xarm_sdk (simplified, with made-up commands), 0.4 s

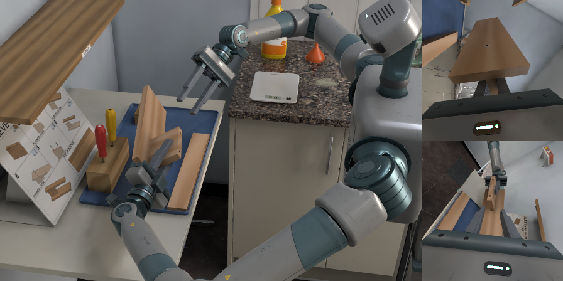R 576 -164 256, 35 82 -45, 62 16 77, 45. L 590 -21 205, -14 -97 19, 45 10 89, 18. Base. Camera 201 1258 1136, 17 -81 -56, -98 -21 0
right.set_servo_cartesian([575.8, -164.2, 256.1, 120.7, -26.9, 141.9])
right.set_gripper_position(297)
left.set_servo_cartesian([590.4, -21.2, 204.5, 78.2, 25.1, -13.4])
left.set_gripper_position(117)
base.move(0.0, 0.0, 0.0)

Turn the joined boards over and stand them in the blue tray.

right.set_servo_cartesian([585.3, -141.8, 243.1, 120.8, -27.0, 141.9])
left.set_servo_cartesian([591.4, -32.1, 215.0, 69.9, 34.8, -16.9])
left.set_gripper_position(0)
base.move(0.0, 0.2, 0.0)
